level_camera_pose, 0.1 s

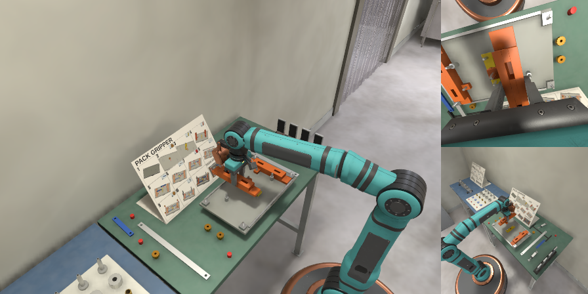R 51 960 970, 0 100 0, -64 0 -77, 40. Base. Camera 1130, -1 63 77, 100 2 0
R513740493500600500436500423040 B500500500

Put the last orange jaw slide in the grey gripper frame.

R507744478500600500436500423026
